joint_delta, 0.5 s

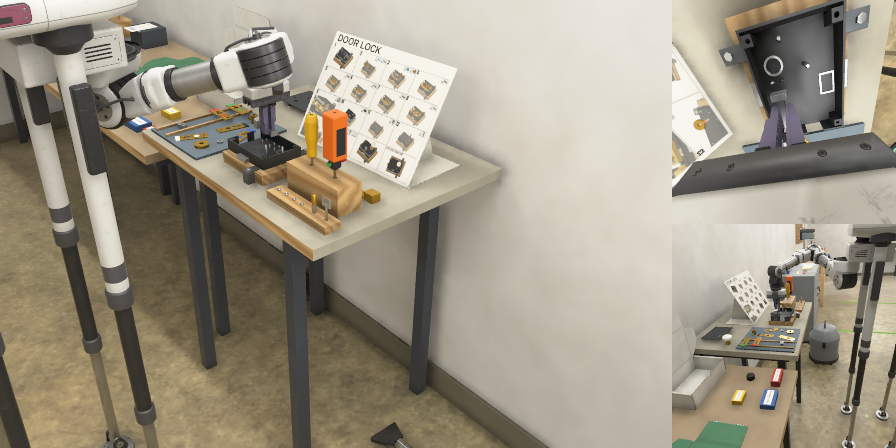R joints 61 108 -92 126 -75 79 153, 625 19 965, -1 0 -100, -100 0 1, 7. Torso joints 661. Base. Camera -283 -1424 1691, 53 68 -51, 79 -62 0

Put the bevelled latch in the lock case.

R493498496497496498496493 B500500500
